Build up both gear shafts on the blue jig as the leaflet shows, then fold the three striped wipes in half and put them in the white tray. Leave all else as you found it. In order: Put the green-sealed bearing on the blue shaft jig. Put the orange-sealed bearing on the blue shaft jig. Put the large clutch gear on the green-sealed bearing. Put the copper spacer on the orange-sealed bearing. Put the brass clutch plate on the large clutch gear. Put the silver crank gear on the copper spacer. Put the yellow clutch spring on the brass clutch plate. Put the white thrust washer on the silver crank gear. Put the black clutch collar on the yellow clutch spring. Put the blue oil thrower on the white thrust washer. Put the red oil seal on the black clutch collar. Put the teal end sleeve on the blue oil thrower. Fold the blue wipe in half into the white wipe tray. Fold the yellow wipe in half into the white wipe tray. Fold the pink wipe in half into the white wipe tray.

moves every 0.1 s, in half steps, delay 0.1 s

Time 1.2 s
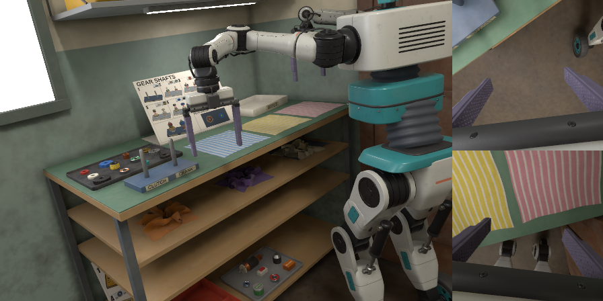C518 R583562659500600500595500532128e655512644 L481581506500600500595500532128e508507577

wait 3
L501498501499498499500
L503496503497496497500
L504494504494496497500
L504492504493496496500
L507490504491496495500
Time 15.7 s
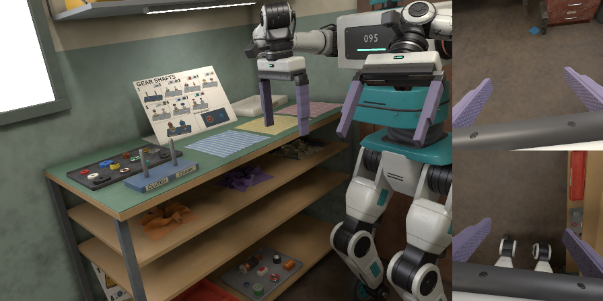C518 R530562468500600500448500586128e530512541 L564554406452569447426500567128e661524407

B500500532
R499500501 L497500500 B500500527
B500500522
B500500516
R499500501 L499500501 B500500510
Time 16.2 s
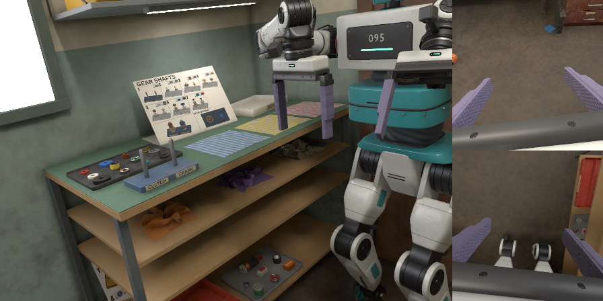C518 R538562458500600500440500580128e530512531 L578554400457570442420500559128e674525411

hold
B503500501
B511500500
B521500500
B529500499
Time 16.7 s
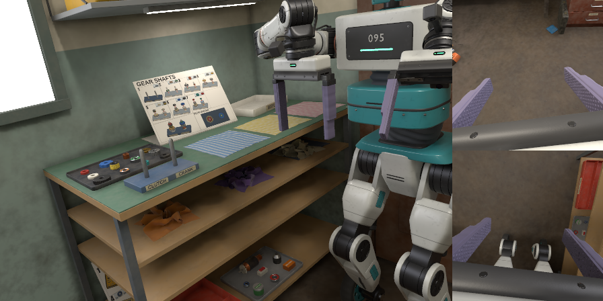C518 R535562455500600500439500580128e526512528 L575554398457569442419500559128e671525408

R499502499 B537500499
B545500500
B551500500
B557500500
B561500499
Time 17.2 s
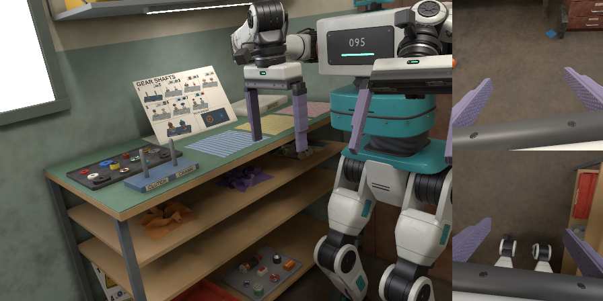C518 R514562440500600500440500580128e506512513 L554554382457569442419500559128e650525392

B564500499
B566500499
B568500500
B567500500
B565500499
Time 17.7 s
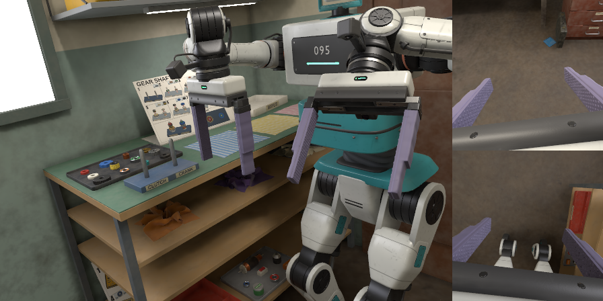C518 R484562417500600500440500580128e476512490 L524554359457570442419500559128e620525370

B563500499
B559500500
B553500500
B547500499
B541500499
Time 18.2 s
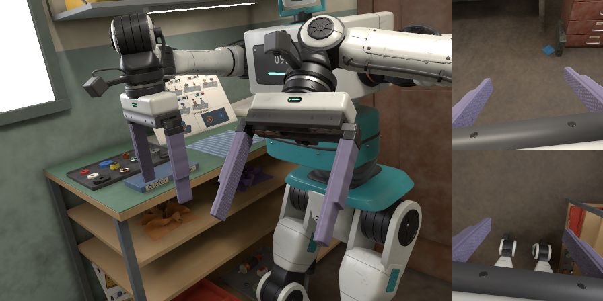C518 R459562399500600500440500580128e451512472 L498554341457570442419500559128e594525351

B533500500
B525500500
B516500500
B507500500
hold
